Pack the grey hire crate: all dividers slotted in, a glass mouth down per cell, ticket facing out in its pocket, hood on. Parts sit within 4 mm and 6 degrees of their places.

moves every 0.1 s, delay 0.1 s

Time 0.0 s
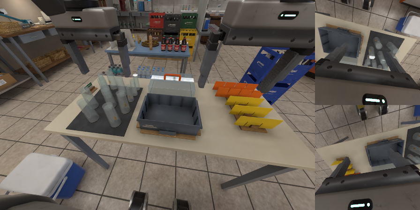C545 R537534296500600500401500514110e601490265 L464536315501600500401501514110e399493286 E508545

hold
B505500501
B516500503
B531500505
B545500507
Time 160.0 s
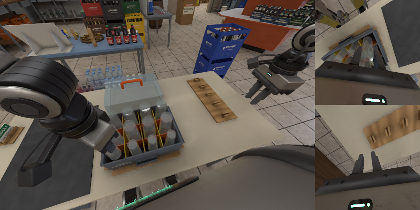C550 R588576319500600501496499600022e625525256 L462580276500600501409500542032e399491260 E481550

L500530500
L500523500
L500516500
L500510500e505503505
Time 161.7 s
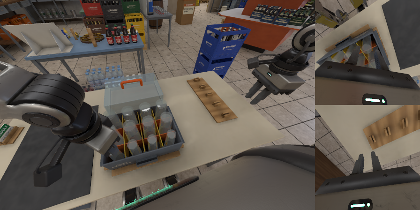C550 R588576319500600500496500600022e625525256 L461582276500600501410500543042e399493261 E481550

L454488516499509500540
L449499517499510500540e470517466
L448506516500511501540
L448508516500511501513
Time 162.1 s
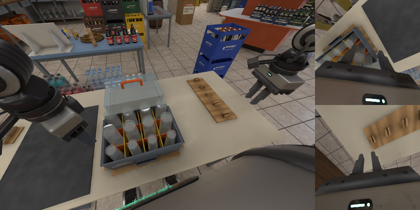C550 R588576319500600500496499600022e625525256 L443575282501600500416501554079e385497245 E481550

L448510515500511501500
L448511515500511501500e484526478
L447511514500511501500
L447511513500511501500
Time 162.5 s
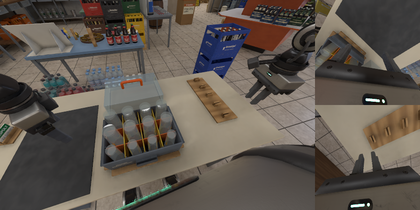C550 R588576319500600500496499600022e625525256 L420578289501600500426500567092e376507233 E481550

L447510512500511501500
L447510511500511501500
L446511510500511501500
L447511509500511501500
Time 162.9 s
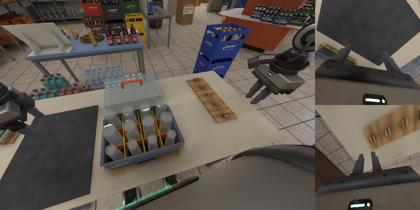C550 R588576319500600501496499600022e625525256 L397583294501600500439500579092e373514227 E481550

L447510508500511501500
L447510508500511500500
L446510507501510500500
L446510506501510501500
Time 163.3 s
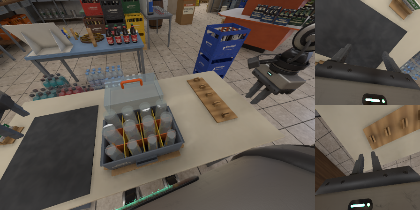C550 R588576319500600501496499600022e625525256 L376587297501600500451501587092e372518227 E481550

L447510504500511501500
L447511504500511501500
L450510504501510501500
L457509503501509501500
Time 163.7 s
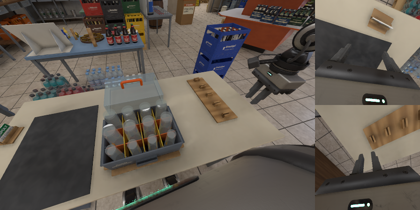C550 R588576319500600501496499600022e625525256 L350592299501600500467501594092e373522233 E481550

L469510503500507501500
L483512502500504501500
L493510502
L497506501
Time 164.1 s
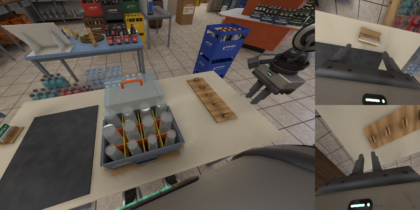C550 R588576319500600501496499600022e625525256 L336596299501600500477500597092e375527241 E481550

hold
L500501501
hold
hold
hold
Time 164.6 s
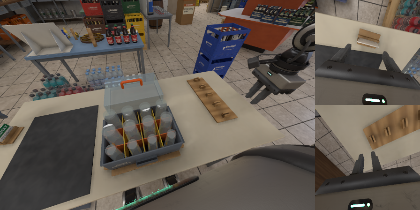C550 R588576319500600501496499600022e625525256 L335598300500600500477500597092e375528242 E481550

R491500503500500500528 L497505500500503500500
R480500507500499500500 L494510499500505500500
R467501511500498500500 L495516500e503507508
R457502514500498500500 L497518500500501500500e503507509
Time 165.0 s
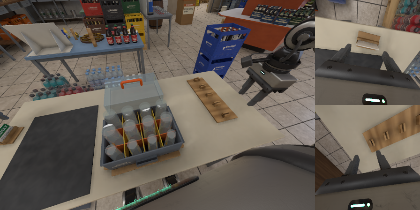C550 R582576321500600501495499600050e624525260 L333601299500600500481500598092e376530243 E481550

R452502517500497500500 L499515500
R451501517500497500500 L500509500500501500470
R451501516500498500500
R451501516500498500500 L500499500
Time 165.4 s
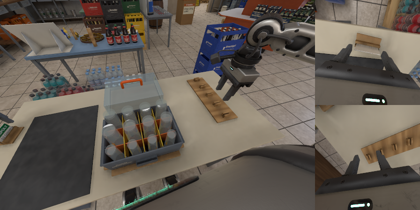C550 R564577327500600500492500600050e619529281 L333606299500600500483500598086e377532246 E481550

R451501517500497500500 L500490500
R451501517e466506543 L502480500
R451501516501497501500e463502539 L515473498500504500500
R451501517501497501500 L530471496500508500490
